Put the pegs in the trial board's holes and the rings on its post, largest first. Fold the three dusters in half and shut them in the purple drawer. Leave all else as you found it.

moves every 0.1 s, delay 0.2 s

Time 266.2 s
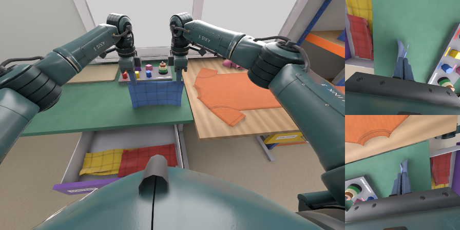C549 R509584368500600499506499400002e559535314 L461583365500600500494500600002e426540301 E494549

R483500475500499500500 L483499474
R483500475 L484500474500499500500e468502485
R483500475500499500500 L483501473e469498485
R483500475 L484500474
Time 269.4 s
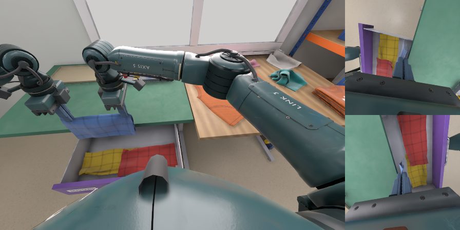C549 R458589325500600499510499401002e531538309 L410589320500600499490501600002e373542255 E494549

hold
hold
hold
hold
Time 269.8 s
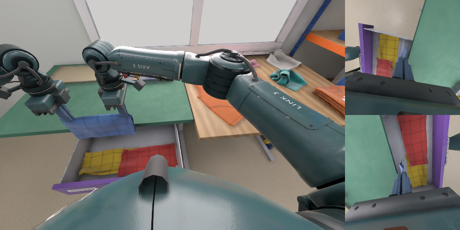C549 R458589325500600499510499401002e531538309 L410589320500600499490501600002e373542255 E494549

hold
hold
hold
hold
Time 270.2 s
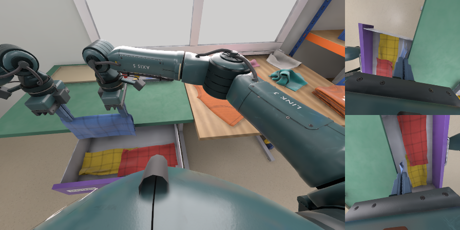C549 R458589325500600499510499401002e531538309 L410589320500600499490501600002e373542255 E494549

hold
R500501500 L500502500
R500504500 L500504500
R500509501 L501508501
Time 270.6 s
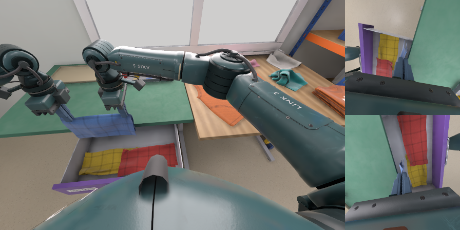C549 R458589325500600499510499401002e531538309 L410589320500600499490501600002e373542255 E494549

R501513501 L501513501
R501518501 L502519501
R501523501 L502523501
R501525502501501499500 L502525502501500500500
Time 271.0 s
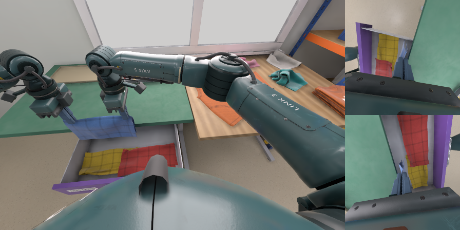C549 R458593325500600499510499401002e531539309 L410593321500600499490501600002e373543256 E494549

R501525502 L501526502
R502524501 L502524501e501504500
R502523500 L502523500
R502520497 L502520497
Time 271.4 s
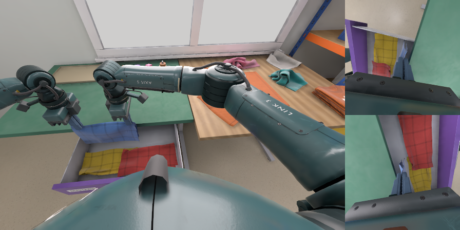C549 R459604326501600500509500400002e531544308 L411604321500600499490500600002e373546256 E494549

R501518495 L501518495
R501515493 L501515493
R501514492 L501514492
R501513491 L501513491
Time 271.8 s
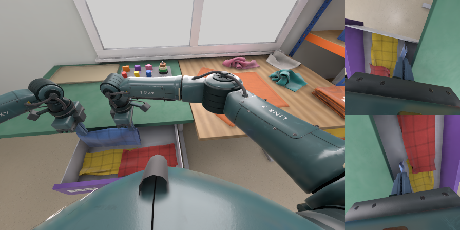C549 R459613325501600500509500400002e531549308 L412613320500600500490500600002e374549255 E494549

R501512491 L501512491
R501511491 L501511490
R501511490 L501511489
R501510488 L501510489
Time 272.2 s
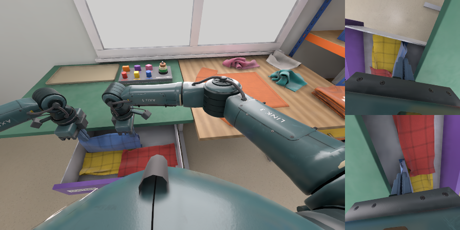C549 R460618321501600500509500400002e532552307 L412618316500600500490500600002e373550253 E494549

R501510488 L501510488
R501510488 L501510488
R501510489 L501510488
R501509488 L501509489
